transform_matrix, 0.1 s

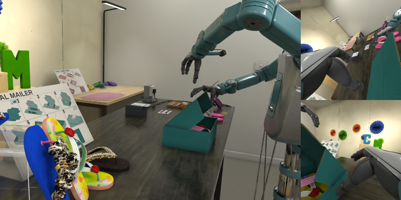R 466 -183 1074, 25 74 -63, 90 7 44, 96, tips 15 -12 123, 21 105 124, 4 106 125. L 488 85 1226, 17 -26 -95, -61 73 -31, 80, tips 16 1 124, 21 -94 125, 4 -95 125. Base. Camera 238 1280 1337, 34 -92 -19, -94 -35 4
right matrix: -0.367 0.897 0.248 0.466 0.673 0.072 0.736 -0.183 0.642 0.437 -0.630 1.074; gripper: 0.096; thumb: 0.015 -0.012 0.123; index: 0.021 0.105 0.124; middle: 0.004 0.106 0.125
left matrix: -0.771 -0.614 0.169 0.488 -0.636 0.727 -0.260 0.085 0.037 -0.308 -0.951 1.226; gripper: 0.080; thumb: 0.016 0.001 0.124; index: 0.021 -0.094 0.125; middle: 0.004 -0.095 0.125
base: 0.000 0.000 0.000

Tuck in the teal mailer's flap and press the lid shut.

right matrix: -0.252 0.937 0.241 0.467 0.627 -0.032 0.779 -0.184 0.737 0.347 -0.580 1.066; thumb: 0.015 -0.011 0.123; index: 0.021 0.106 0.124; middle: 0.004 0.107 0.125
left matrix: -0.707 -0.691 0.147 0.486 -0.706 0.678 -0.205 0.045 0.042 -0.249 -0.968 1.229; gripper: 0.074; thumb: 0.016 -0.003 0.124; index: 0.021 -0.090 0.125; middle: 0.004 -0.092 0.125
